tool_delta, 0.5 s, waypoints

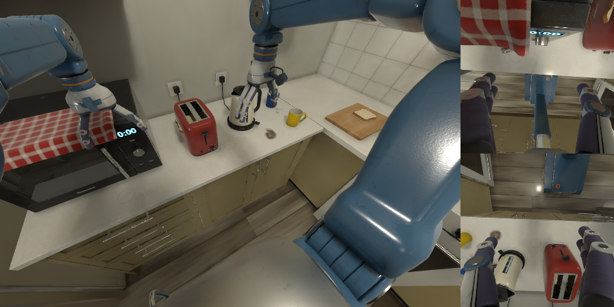R 94 283 444, 3 100 -4, -83 0 -56, 126, tips 0 -75 146, 12 74 147, -12 74 147. L -341 313 350, 0 100 0, 87 0 49, 126, tips 0 75 145, 12 -74 147, -12 -74 147. Camera 624, 1 75 66, 100 -1 0

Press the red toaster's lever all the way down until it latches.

R400631538501497447500 L501499500500500500500
